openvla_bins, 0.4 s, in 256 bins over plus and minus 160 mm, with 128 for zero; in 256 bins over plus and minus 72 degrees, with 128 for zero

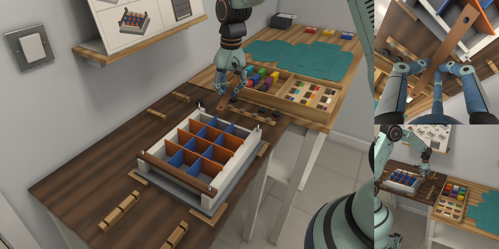R 128 -106 830, 2 80 60, -93 -21 31, 16, tips 0 -22 146, 8 10 142, -9 10 142. Base. Camera 554, -2 -79 -61

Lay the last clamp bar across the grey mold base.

120 129 118 129 169 159 2 128 128 128 128 128 128 128 128 128 128 128 128
